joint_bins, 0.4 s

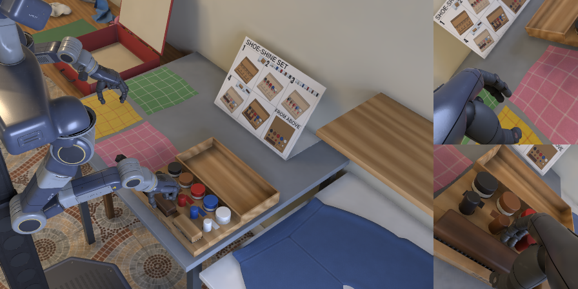R joints 27 -28 -13 129 8 -66 -23, 328 -202 49, 0 0 -100, 100 8 0, 49, tips 15 14 125, 23 79 126, 6 79 126, -10 41 58, -22 39 53. L joints 83 62 -94 136 49 -75 31, 363 194 183, 0 -1 -100, -94 33 0, 49, tips 15 -15 125, 24 -79 126, 6 -79 126, -10 -40 66, -22 -39 60. Torso joints 664. Base. Camera -196 -1164 1290, 45 59 -67, 82 -58 4

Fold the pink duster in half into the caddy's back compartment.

128 129 128 129 128 126 129 132 128 129 128 128 128 128 128 128 128 128 128 130 128 128 130 128 128 128 128 128 128 128 130 128 128 128 128 128 128 128 128 128 128 128 128 128 128 128 128 128 128 128
